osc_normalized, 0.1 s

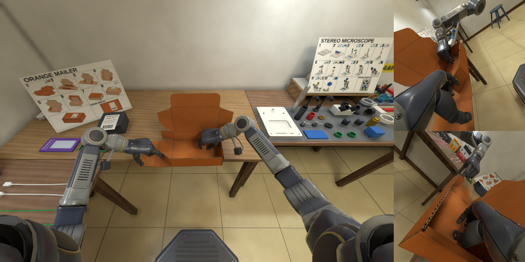R 517 -41 780, 15 20 -97, -2 98 20, 7, tips 15 32 123, 16 65 125, 6 43 75, -10 40 66, -22 39 60. L 436 203 804, 3 -17 -98, -27 95 -18, 50, tips 16 -2 124, 16 -90 126, 6 -43 74, -10 -40 66, -22 -39 59. Base. Head 0 48. Camera 107 0 1361, 67 0 -74, 0 -100 0

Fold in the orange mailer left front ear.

[0.000, 0.000, 0.000, 0.000, 0.000, 0.000, 0.67, 0.006, -0.007, 0.003, 0.000, 0.000, 0.000, 0.000, 0.000, 0.000, 0.000, 0.000, 0.000, 0.000, 0.000, 0.000, 0.036, -0.096, 0.003, -0.011, 0.035, -0.003, -0.07, 0.000, 0.000, 0.000, -0.004, -0.009, 0.002, 0.000, 0.000, 0.000, 0.000, 0.000, 0.000, 0.000, 0.000, 0.000, 0.000, 0.000, 0.000, 0.000, 0.000]
